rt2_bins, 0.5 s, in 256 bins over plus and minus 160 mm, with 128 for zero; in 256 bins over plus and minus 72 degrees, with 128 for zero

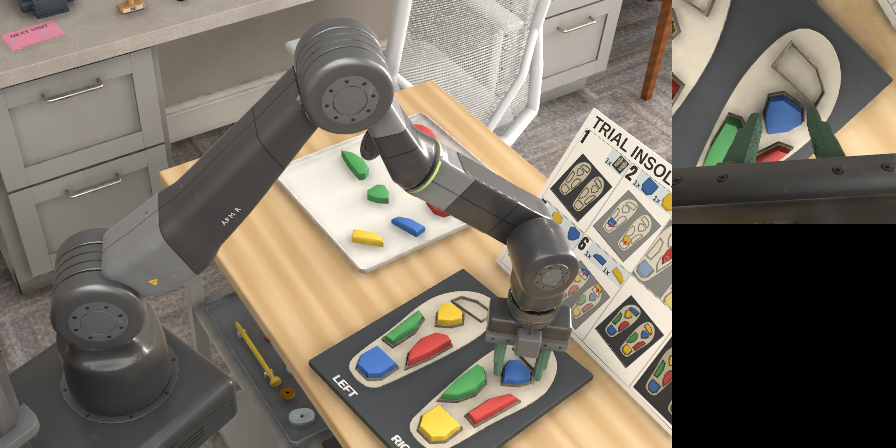R 454 -417 40, 0 0 -100, 53 -85 0, 46. Base. Camera -363 -772 1102, 56 48 -68, 66 -75 1

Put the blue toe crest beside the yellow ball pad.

0 144 159 150 128 128 101 148 128 128 128
